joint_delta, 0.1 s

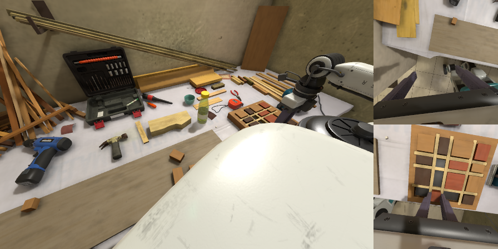R joints 88 140 -88 114 -88 90 -5, 91 -604 65, 0 0 -100, -34 -94 0, 29. L joints 116 74 -84 120 113 -112 51, 330 330 225, 0 0 -100, 0 -100 0, 128. Torso joints 360. Base. Camera 125 -59 461, 48 -51 -71, -73 -68 0

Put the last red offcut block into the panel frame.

R502500486500494489500471 B500500500
